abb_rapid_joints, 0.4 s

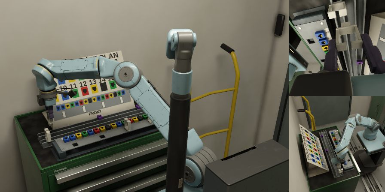R joints -16 48 44 60 -62 99 -67, 571 362 144, 0 0 -100, 100 0 0, 37. Torso joints 544. Base. Camera -706 669 886, 77 -45 -46, -50 -87 1
MoveAbsJ [-15.6,48.1,44.4,60.5,-61.9,99.0,-67.1], vmax, fine, tool0;
g_MoveTo 37.4;
Set_torso [544.3];
Set_base [0.0,0.0,0.0];

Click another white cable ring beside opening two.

MoveAbsJ [-5.1,38.3,52.2,86.4,-55.2,83.9,-52.7], vmax, fine, tool0;
g_MoveTo 0.0;
